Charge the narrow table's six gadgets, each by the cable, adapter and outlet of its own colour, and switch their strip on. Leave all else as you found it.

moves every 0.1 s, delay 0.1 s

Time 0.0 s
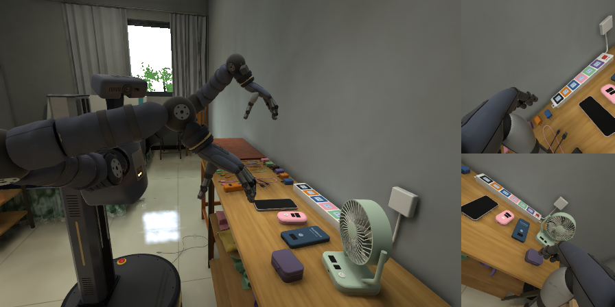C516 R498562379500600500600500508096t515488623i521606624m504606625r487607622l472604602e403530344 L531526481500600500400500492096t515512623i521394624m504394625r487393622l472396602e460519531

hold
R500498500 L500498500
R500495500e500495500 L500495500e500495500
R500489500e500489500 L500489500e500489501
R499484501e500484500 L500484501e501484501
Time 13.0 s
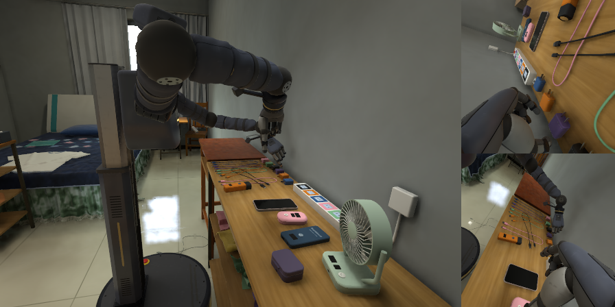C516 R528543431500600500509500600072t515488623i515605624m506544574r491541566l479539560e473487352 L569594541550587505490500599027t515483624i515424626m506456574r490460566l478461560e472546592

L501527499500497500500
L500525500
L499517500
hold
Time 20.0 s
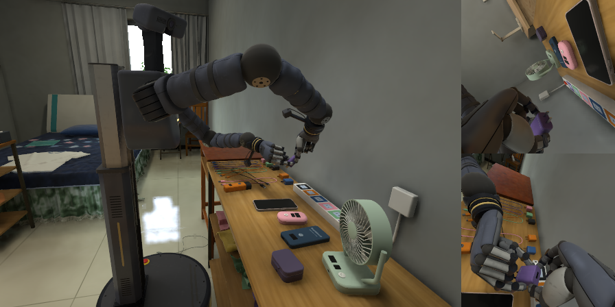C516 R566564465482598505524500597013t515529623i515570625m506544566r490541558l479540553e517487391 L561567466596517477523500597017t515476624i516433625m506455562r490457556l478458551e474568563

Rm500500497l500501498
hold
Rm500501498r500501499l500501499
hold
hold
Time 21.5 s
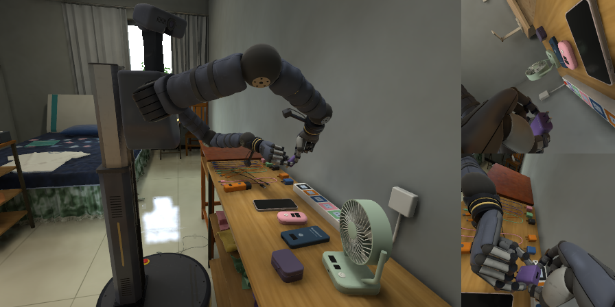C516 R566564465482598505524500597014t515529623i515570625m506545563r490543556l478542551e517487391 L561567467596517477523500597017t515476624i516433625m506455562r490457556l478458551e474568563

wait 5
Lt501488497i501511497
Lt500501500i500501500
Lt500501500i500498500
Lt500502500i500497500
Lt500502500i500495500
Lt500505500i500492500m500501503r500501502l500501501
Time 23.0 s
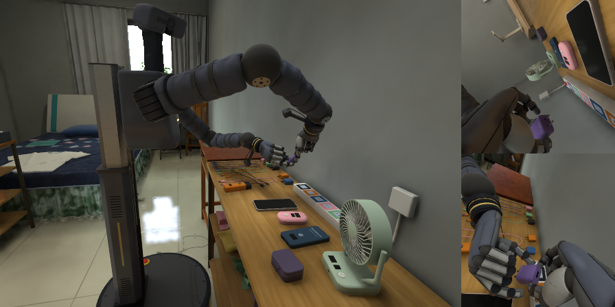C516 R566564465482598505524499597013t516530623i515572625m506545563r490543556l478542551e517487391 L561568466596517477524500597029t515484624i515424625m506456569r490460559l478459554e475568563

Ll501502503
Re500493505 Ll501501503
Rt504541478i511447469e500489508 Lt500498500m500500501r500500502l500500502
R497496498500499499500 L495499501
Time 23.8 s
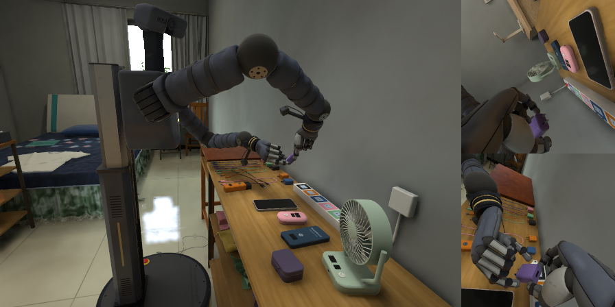C516 R562560460488599504521498598011t521533623i514575624m506545563r490543556l478542551e509482382 L554566469595520477523502597031t515482625i515417626m506457574r490460566l478461560e469571567

R459496457499492487500t496533481i512441468 L476490537497497516500i501513500e484496529
R457498458498491488500t498521487i510449475 L482488544497496517500i500520500e487489533
R459497460498491488500t499519488i508464479 L481487541496496518500i500505500e488486532
R461497462498491489500t492483509i498511505m500499509r501498507l501498506 L482488538497496517500i500499500e488485530
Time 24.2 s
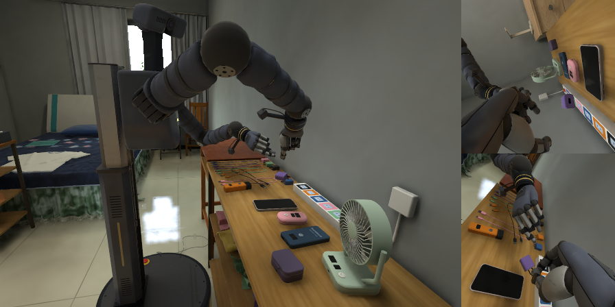C516 R546558442508600503509496600000t523551616i517554621m506545562r490543556l478542551e489485360 L543562483589540479518512598026t515482625i515426625m506457574r490460566l478461560e462568580

R475498476499494493500t491487508i498508504m500499512r501498510l501497508 L488493523498498511500e493490518
Rt492489507i499505503 L496497508t500501500
Rt497498503 L502501502
Ri500497501
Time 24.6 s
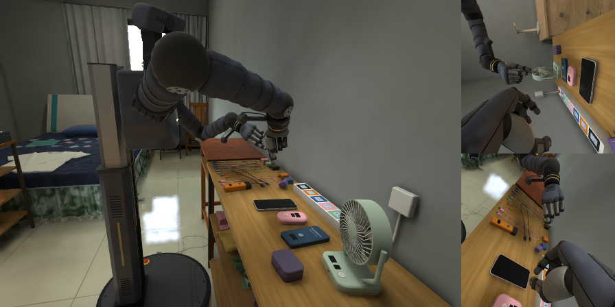C516 R537557434517599504502496600000t516538623i516561625m506543573r491540565l479539558e480490353 L538560491584551480514516598027t515482625i515424625m506457574r490460566l478461560e460565584

Rt500504500i501496500
R498500499t500504500i501496500
Ri501494500
hold
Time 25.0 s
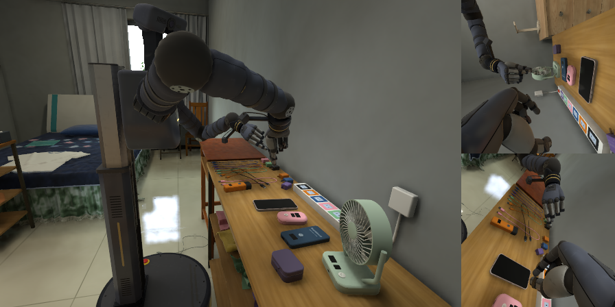C516 R538557434516599503502497600000t515541624i516556625m506544574r491541566l479539559e480490353 L539560492584551480514516598028t515483625i515424625m506457574r490460566l478461560e460565584

Rt500502499i500494499 Lt500499500
R494502493t502524490i504477489m500500498r500500498l500501499 L504504500499497503500
R483505481t503529486i505472485m500500497r499500497l501500497 L509509500499494508500
R476507473t502521492i503482492m500500497l501501497 L513513499499491510500
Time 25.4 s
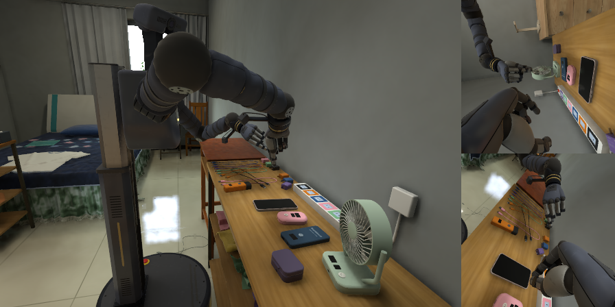C516 R536558432516599503502497600000t515543624i517552625m506544573r491541565l479539559e475496350 L540562492582554482510518598027t515482625i515424625m506457574r490460566l478461560e461567582

R474509471t502510496i502491496m500500497r500500497 L515514498499490511500
R474510472t501503498i500498499m500500497r500500497l501500497e460589494 L516516498499489511500
R472510469t501502498i499498499m500500497l500500498e457581505 L518517500499487512500
R470511465m500500497r500500497l500500498 L519518501499485512500
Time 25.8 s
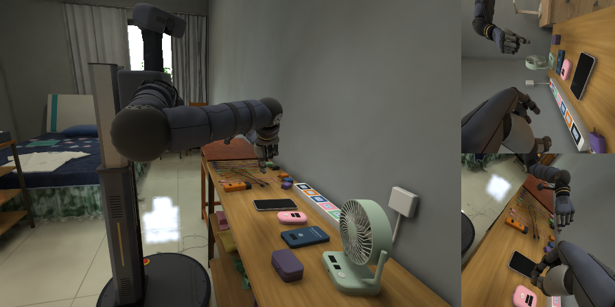C516 R527561421516599504502496600000t515544624i518553626m506544570r490541562l479540556e462523345 L546567491576565491495520598027t515482625i515424625m506457574r490460566l478461560e464569577

R472510468i500497499r500501498l500501499 L519518500500484512500
R478507475t500503499r500501499l500501500 L519519498501484511500
R488504486r500501500 L521520499501483510500
Rm500500501r500500501 L521521500502483510500
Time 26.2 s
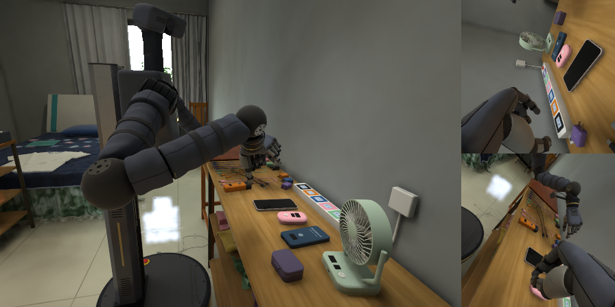C516 R515565409516599504502496600000t515542623i517554626m506544567r490541559l479540554e445544350 L554576492563577506470517594027t515482625i515424625m506457574r490460566l478461560e468572566

L521520500502483509500
R500500500 L520519499503482508500
L519519498504482507500
L518520498504484507500
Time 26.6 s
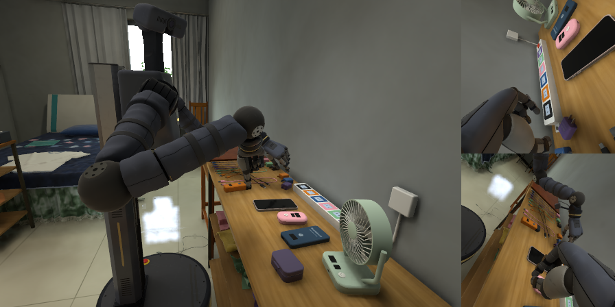C516 R515565407516599503502497600000t514542623i517554626m506544568r490541560l479540554e443545351 L563586493545585525442507581027t515482625i515424625m506457574r490460566l478461560e475573550

L513521499503489504500
L507519500502493502500
L502512501
L501504501
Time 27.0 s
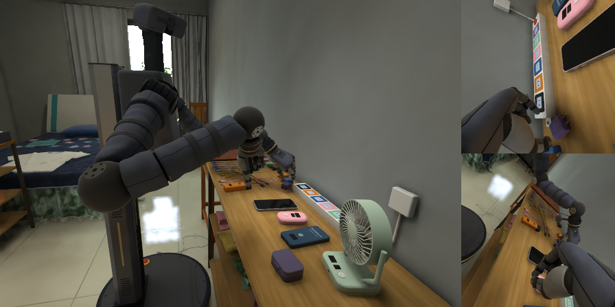C516 R515565407516599503502497600000t514542623i517554626m506544568r490541560l479540554e443545351 L567594493536587534430500572027t515482625i515424625m506457574r490460566l478461560e476572544

hold
L500500500
L500502500
L499513500501499500500
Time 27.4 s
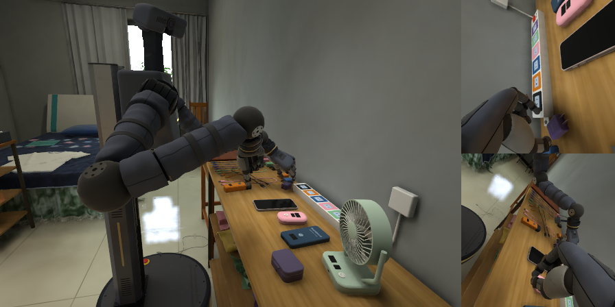C516 R515565407516599503502497600000t514542623i517554626m506544568r490541560l479540554e443545351 L568595493536587535430500571027t515482625i515424625m506457574r490460566l478461560e476572544

L499525500501498500500
L499527500500498500500
L500521500
L500511500
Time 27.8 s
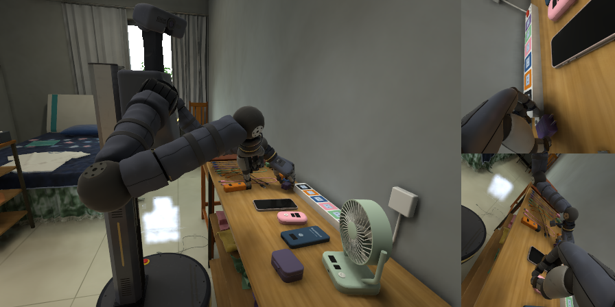C516 R515565407516599503502497600000t514542623i517554626m506544568r490541560l479540554e443545351 L567604493535586536428500570027t515482625i515424625m506457574r490460566l478461560e473575543

hold
hold
Rt501501500i500500499r500500501l500500501 Lt501495500i500505500
Rt500489501i499510501m500500503r500500502l501499502
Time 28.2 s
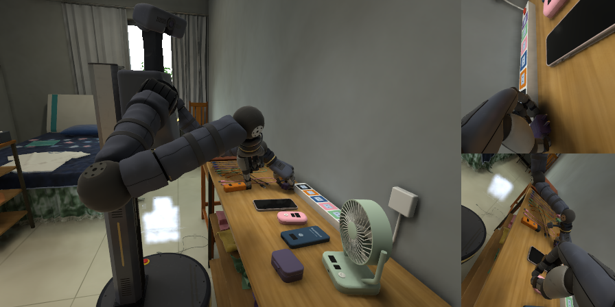C516 R515565407516599503502497600000t514542624i517554626m506544568r490541560l479540555e443545351 L567606493535586536428500570026t515482625i515424625m506457574r490460566l478461560e473575543

Rt500477501i498521501m500500505r500498503l501498503 Li500505500
Rt500475500i498523500m500500506r500498503l500498503 L500501500t500495500i500505500
Rm500500503r500499503l500499502 Lt500495500i500505500
Rm500500502l500500502 Lt500495500i500506500
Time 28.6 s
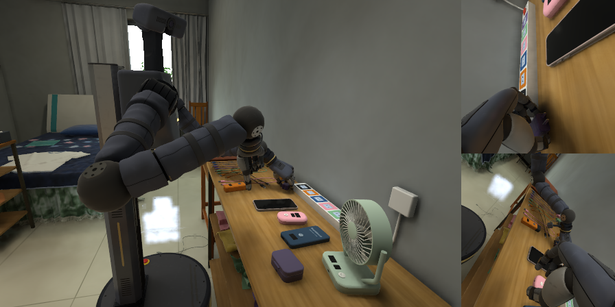C516 R514565407516599503502497600026t514519624i515576626m506544574r490539564l479538558e443545351 L567606493535586536428500570019t514477625i515429626m506457574r490460566l478461560e473575543

Ri500502500 Lt501499500i500504500
Rt501500500r500501501 Lt501491498i501509498m500500499r500500499l501500499
Ri500499500 Lt502482495i502517495m500500497r500500497l501500497
Lt503475492i504523492
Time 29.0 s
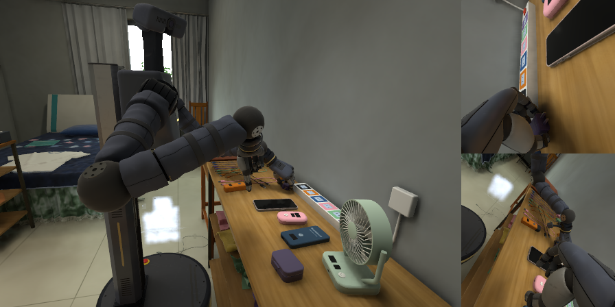C516 R514565407516599503502497600029t515516624i515578626m506544574r490540565l479538559e443545351 L567606493535586536428500570017t514476625i515431626m506457574r490460565l479461559e473575543

R507499506500499501500 L500495500m500500497r500500497
R519498516499497504500i500499500 L500485500t503476493i504523493m500500497r500500497l501500498
R525498521498496505500i500499500 L500480497500501498500t502480494i502520494m500500497l501500498
R523498520499497505500 L498485493501504496500t501487497i501514497m500500497r500500497l500500498
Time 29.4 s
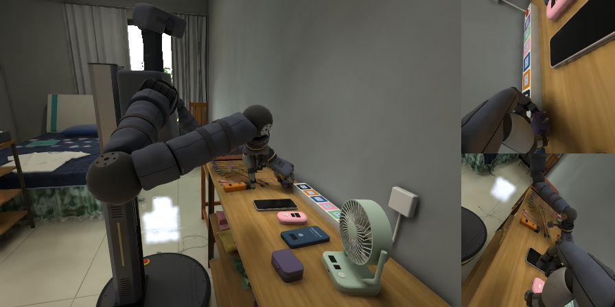C516 R519565411512599502499498600028t515517624i515577625m506544574r491540566l479539559e450540348 L567602493535586536428500570015t515474624i516431625m507457570r490460562l479461556e474575543

R520498518500497504500e535439493 L495489490501505495500t501489498i501512498m500500497r500500497l500500498
R518498516499497504500e536419498 L494489489501506494500m500500497l500500498
R520498515499497504500e541409511 L494490487502506493500m500500497r500499497l500499498
R526498520499497505500e549423525 L493491483503507491500m500500497l500499498
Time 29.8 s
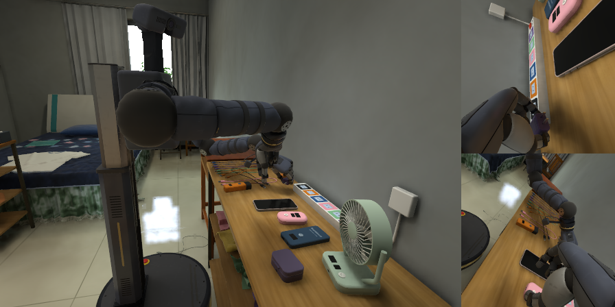C516 R529564419504600500494500600028t515517624i515577625m506544574r491540566l479539559e471502347 L565597487546582535435505576016t514475625i515431626m507456565r490460558l479460553e473575544

R530499525499497505500e553445534 L491491478503509490500
R533499529499496506500 L490491475504510489500
R537497531500495507500 L489489472504511487500m500499499r499499499l500499499
R539498533500494508500 L487488469505511486500
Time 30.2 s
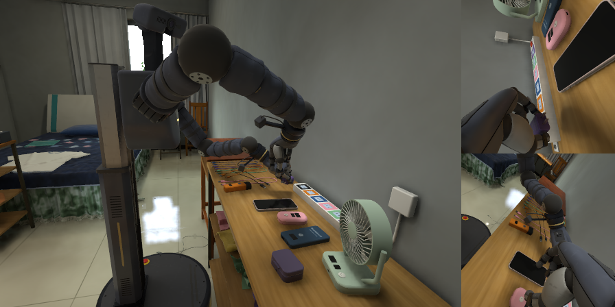C516 R540563429496600498489501599028t515517624i515577625m506544575r491540566l479539559e488486359 L563593478561572532446509584016t514475625i515431626m507456563r490459557l479459552e471577543

R539498534499494508500 L487489469506510486500
R534498530499495507500 L488489469507510485500m500499500r500498499
R527498524500496505500e529511533 L488488469508510485500
R516499514501498503500e516512518 L487488469508509485500e505496494
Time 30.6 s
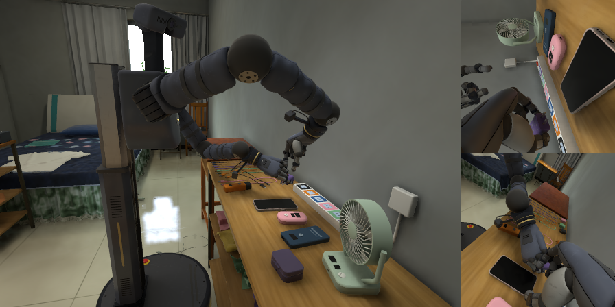C516 R557562444484599496480500598028t515517624i515577625m506544575r491540566l479539559e512486383 L558586463581551527463510593017t514475625i515431626m507455563r490457556l478458551e470578539

R506499505e506507506 L487489469508508485500e514490497
L488489469509507485500e519485497
L489489470509507486500e521482494
L491491474508506487500e520482493
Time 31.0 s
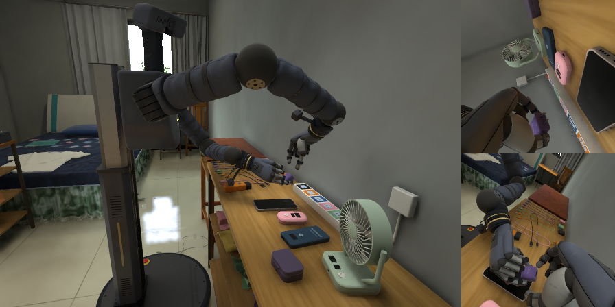C516 R558562445483598497480499598028t515517624i515577625m506544575r491540566l479539559e513488385 L553581450593529522475504597017t514475625i515431626m507455563r490457556l478459551e477573537

L493493479506504489500e517484493
L495495487504503494500e511490494
L498497495502501498500e505496498
Le501499500
